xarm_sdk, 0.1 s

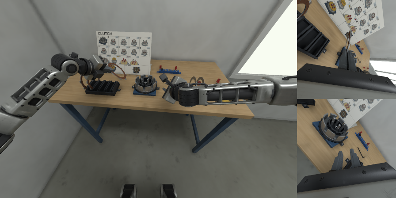R 526 -94 971, 84 18 -51, 53 -47 71, 22. L 599 211 1026, 75 -38 -54, 12 -73 68, 2. Base. Head 0 47. Camera 120 0 1311, 68 0 -73, 0 -100 0
right.set_servo_cartesian([526.3, -94.0, 971.0, 125.7, -29.2, 82.6])
right.set_gripper_position(174)
left.set_servo_cartesian([598.7, 211.2, 1025.9, 128.6, -30.0, 41.6])
left.set_gripper_position(17)
base.move(0.0, 0.0, 0.0)
head.move(0.1, 47.0)

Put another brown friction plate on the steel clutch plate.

right.set_servo_cartesian([525.0, -128.5, 979.1, 138.4, -36.1, 66.2])
left.set_servo_cartesian([599.4, 158.8, 1020.8, 118.6, -20.7, 50.5])
left.set_gripper_position(1)
base.move(0.2, -0.1, 0.0)
